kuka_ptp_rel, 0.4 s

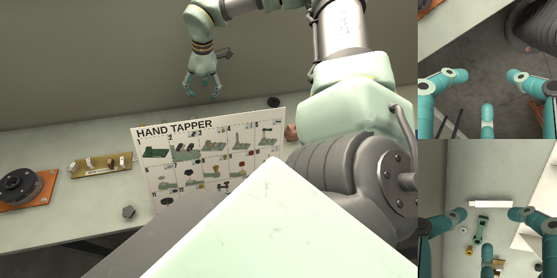R joints 119 55 -137 96 -97 78 58, 491 -394 199, 0 0 -100, -66 75 0, 62, tips 0 -39 147, 34 19 146, -34 19 146. L joints 123 61 -109 126 -106 107 -93, 376 286 319, 0 0 -100, -51 -86 0, 59, tips 0 37 146, 32 -18 147, -33 -19 147. Torso joints 486. Base. Head -42 54. Camera 80 -49 652, 43 -39 -81, -67 -74 0

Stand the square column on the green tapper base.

R: PTP_REL {A1 -16.95, A2 -1.64, A3 10.98, A4 -6.65, A5 -5.81, A6 -3.25, A7 1.94}
R: GRIP(62.7)
L: PTP_REL {A1 0.21, A2 -0.07, A3 0.04, A4 -0.15, A5 0.14, A6 0.21, A7 -0.18}
SET_torso({t1 -1.7})
